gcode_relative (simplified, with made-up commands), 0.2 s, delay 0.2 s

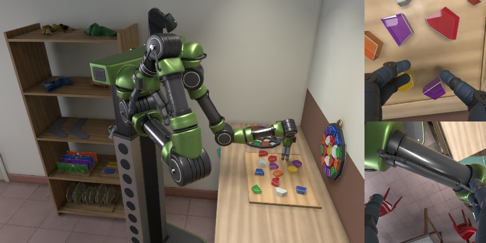R 232 -344 1447, 0 0 -100, 100 0 0, 126, tips 0 -75 146, 12 74 147, -12 74 147. L 545 510 878, 2 0 -100, -11 99 0, 44, tips 0 31 145, 12 -30 146, -12 -30 147. Base. Camera 754 -1014 1855, -45 76 -46, 87 50 -2

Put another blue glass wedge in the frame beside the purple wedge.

T2 G91 G1 X26.1 Y-40.7 Z-1.6 A0.0 B0.5 C-0.1 S44.3
